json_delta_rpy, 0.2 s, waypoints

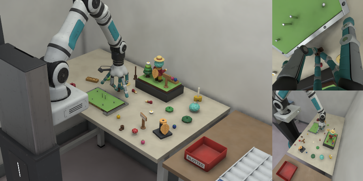R 568 110 42, 0 0 -100, 100 -4 0, 14, tips 0 -14 146, 100 -33 140, 9 12 147, -9 12 147, -100 -33 140. Base. Camera -803 -1252 1176, 64 57 -51, 67 -74 2

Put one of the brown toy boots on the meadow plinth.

{"arm": {"position": {"x": -12.8, "y": -0.7, "z": 24.1}, "rotation": {"roll": 0.0, "pitch": 0.1, "yaw": 11.0}, "grip": 0.00, "thumb": {"thumb_x": 0.0, "thumb_y": 9.4, "thumb_z": -5.0}, "index": {"index_x": -0.2, "index_y": 0.2, "index_z": 0.5}, "middle": {"middle_x": -5.3, "middle_y": -7.1, "middle_z": -4.3}, "ring": {"ring_x": 5.3, "ring_y": -7.0, "ring_z": -4.2}, "little": {"little_x": 0.2, "little_y": 0.2, "little_z": 0.5}}, "base": {"forward": 0.0, "left": 0.1, "turn_left": 0.0}}
